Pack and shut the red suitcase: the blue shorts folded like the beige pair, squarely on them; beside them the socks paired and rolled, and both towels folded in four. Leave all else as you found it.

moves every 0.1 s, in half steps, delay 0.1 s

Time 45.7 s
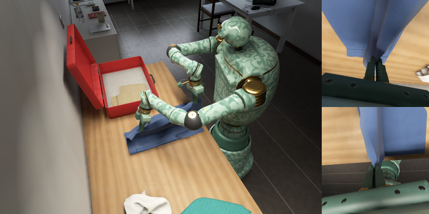C544 R539716485506599487460514591004e511675560 L460741456476594477536486408005e529685424

R514474463 L506484477
R514474463 L507482479
R515472465 L507482479
R517472465 L509482478
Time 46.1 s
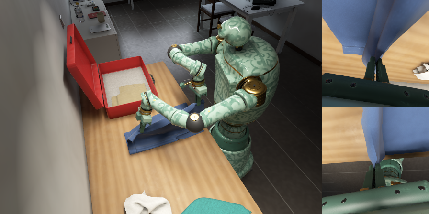C544 R542711477506599487460514591004e513671551 L462738451476594477536486408005e531683419

R515476467 L507484479
R509484478 L504490487
L501496496
R502498502500500500500
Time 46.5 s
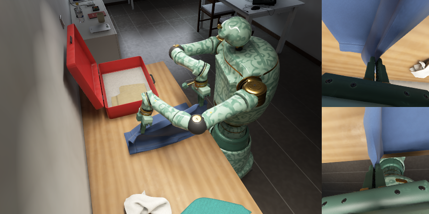C544 R544707471506599487460514591004e515667544 L463735447476594477536486408005e532682415

hold
hold
hold
hold
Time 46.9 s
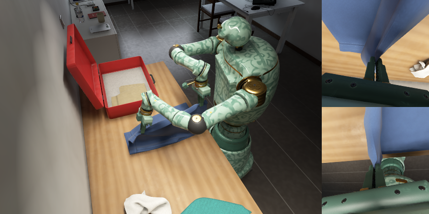C544 R544707471505599487460514591004e515667544 L463735447477594477536486408005e532682415

hold
hold
hold
hold
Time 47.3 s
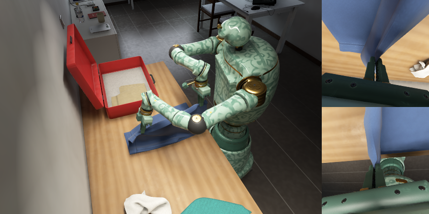C544 R544707471505599487460514591004e515667544 L463735447477594477536486408005e532682415

hold
hold
hold
hold
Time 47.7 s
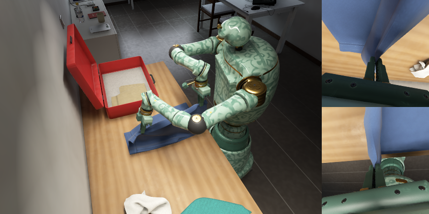C544 R544707471505599487460514591004e515667544 L463735447477594477536486408005e532682415

hold
hold
hold
hold
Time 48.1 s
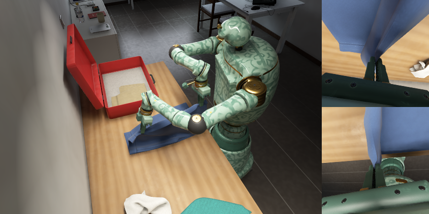C544 R544707471505599487460514591004e515667544 L463735447477594477536486408005e532682415

hold
hold
hold
hold
hold
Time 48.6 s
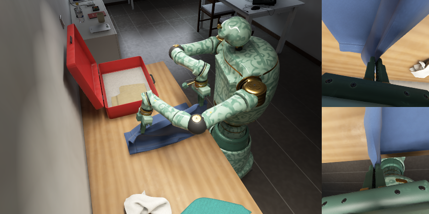C544 R544707471505599487460514591004e515667544 L463735447477594477536486408005e532682415

hold
hold
hold
hold
hold
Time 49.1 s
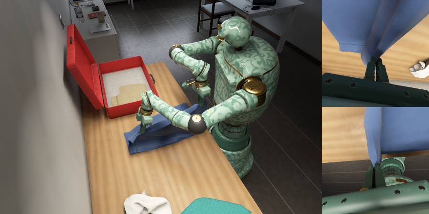C544 R544707471505599487460514591004e515667544 L463735447477594477536486408005e532682415

hold
hold
hold
hold
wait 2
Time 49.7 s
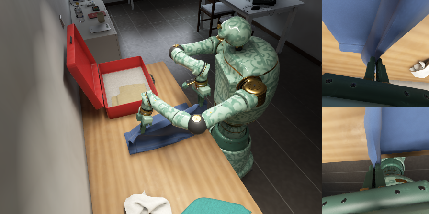C544 R544707471505599487460514591004e515667544 L463735447477594477536486408005e532682415

hold
hold
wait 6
R499510508e499514504 L500504502
R496522515 L499508506
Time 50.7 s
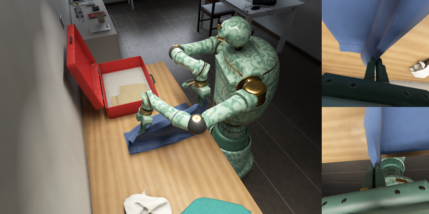C544 R544707471505599487460514591004e515667544 L463735447477594477536486408005e532682415

R495528519 L497512509
R495528519 L498512511
R497528519 L497510509
R495528519 L497508509
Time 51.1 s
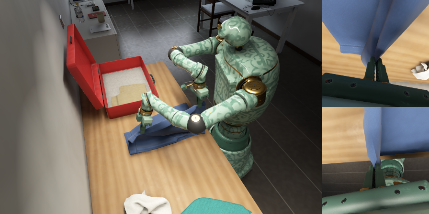C544 R543713475506599487460514591004e514672548 L462738449477594476536486408005e531683417

R495526519 L497510509
R495526519 L500510510
R494528523498500498500 L498510511498500502500
R494526525496500499500 L496512513
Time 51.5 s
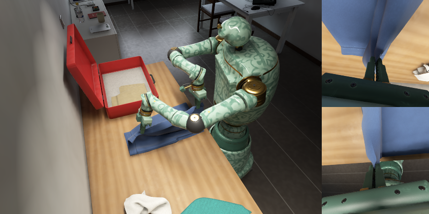C544 R541719479506599487460514591004e513676552 L462740451476594476537486408005e531684419

R492524528493500497500 L496512515498500500500
R493526530493502497500 L499512516
R492526528493502497500 L496512515496498501500
R492526528494500499500 L496512515
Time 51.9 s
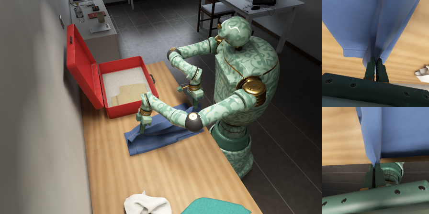C544 R539725485507598482461520590004e512682562 L461743454476594475537485408005e530686422

R492526528493500497500 L496510515
R492524528493500497500 L496512515498500500500
R492524528493500497500 L496512515496500501500
R492526528493500497500 L496512515
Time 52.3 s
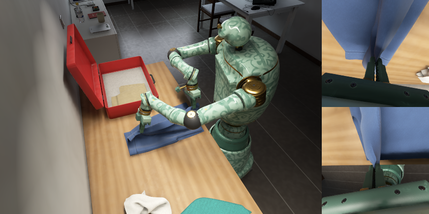C544 R537731491509597477461525589004e513688571 L460746457476593473537483409005e529687426

R492526528493500497500 L497512517498498500500
R492526528493500497500 L496512515498498500500
R492524528493500497500 L496512515498500500500
R492524528493500497500 L498512514498500500500
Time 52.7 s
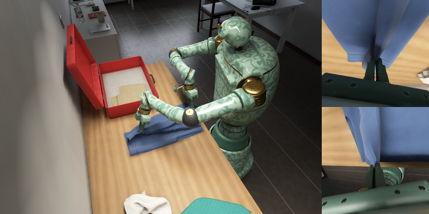C544 R535737497512595472462530587004e515693581 L458749460477593471538481410005e527689431

R492524528491500497500 L498512514496500501500
R492526528492500499500 L496512515
R492526528494500499500 L496512515498500500500
R492524528493502497500 L496512515498498500500
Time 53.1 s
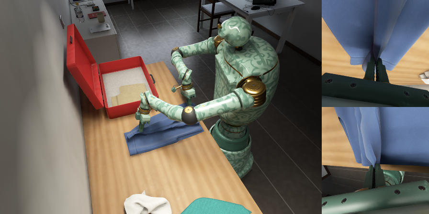C544 R533742503513594467462535585004e519698592 L458752464477592469538479410005e527690436

R492524528493502497500 L496512515498498500500
R492526528493500497500 L496512515496500501500
R492526528493500497500 L496512515
R492524528491500497500 L496512515498500500500
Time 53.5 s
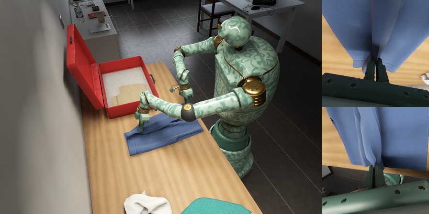C544 R531748509515592463463540584004e524701601 L457755467477591467539477411005e526691442

R492524528491500497500 L496510515498498500500
R492526528493500497500 L496512515
R492526528493500497500 L496512515498500500500
R492524528493500497500 L496512515496500501500
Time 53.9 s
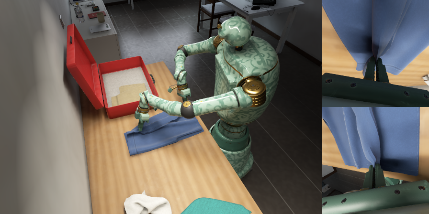C544 R529754515517589458464545581004e530703609 L455758470478591465540476411005e526692448

R490524528493502497500 L496512515
R492524526494502499500 L498512514498500500500
R496514515 L499508508498500500500
R499504504498500500500
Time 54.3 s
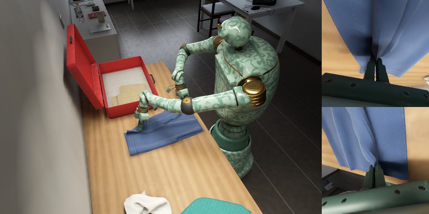C544 R527759521518587454465550580004e536704615 L455761473478590464540474412005e527693456

R500500500 L500498500
hold
hold
R499500506 L499498504
R496500513 L497500507
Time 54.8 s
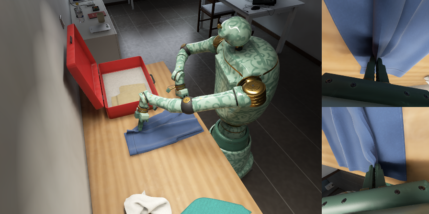C544 R527760521518587453465550579004e536705616 L455761473478590463540474412005e527693457

R496502515 L498500511
R496502515 L498502511
R496502515 L498502511
R496502515 L498500511
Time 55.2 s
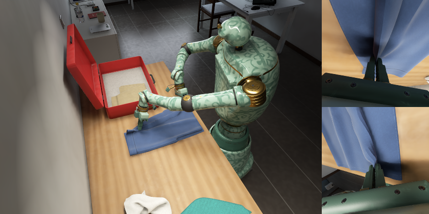C544 R526760524518587453465550579004e538704618 L454761475478590463540474412005e528693461

R497502517 L498500511
R496502515 L498500511
R497502509
hold
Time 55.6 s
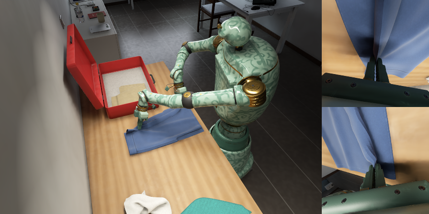C544 R525761527518587453465550579004e539703620 L453761477478590463540474412005e529693467

hold
hold
hold
R501500504504500501514 L498500502502500502503
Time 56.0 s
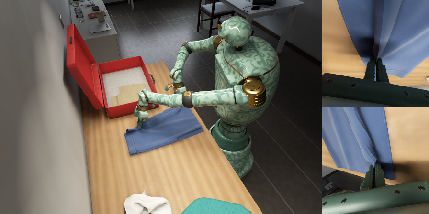C544 R525761527518587453465550579004e539703620 L453761477478590463540474412005e529693468

R499500506509500503510 L499500504505500503508
R499500506511500504500 L499500506505500505500
R499502504511500504507 L501500506505500505507
R499502506511500504500 L501500506505500503500
